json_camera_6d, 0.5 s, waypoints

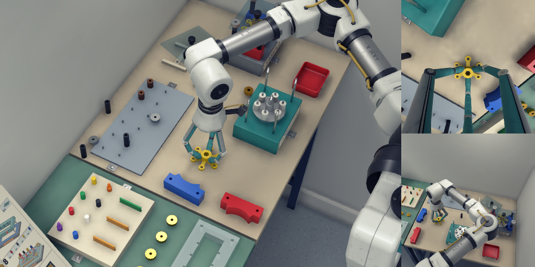R 15 56 1753, -4 60 80, -33 75 -58, 21, tips 0 -17 199, 14 9 199, -15 8 199. Base. Camera 1439, 4 -60 -80
{"arm": {"position": [0.015, 0.056, 1.753], "rotation": [0.943, 0.286, -0.171, -0.331, 0.745, -0.579], "gripper": 0.021, "thumb": [0.000, -0.017, 0.199], "index": [0.014, 0.009, 0.199], "middle": [-0.015, 0.008, 0.199]}, "base": [0.000, 0.000, 0.000]}

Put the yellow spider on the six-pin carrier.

{"arm": {"position": [0.018, 0.014, 1.698], "rotation": [0.938, 0.295, -0.179, -0.343, 0.741, -0.578], "gripper": 0.006, "thumb": [0.000, -0.007, 0.195], "index": [0.001, 0.000, 0.193], "middle": [-0.001, 0.001, 0.194]}, "base": [0.000, 0.000, 0.000]}
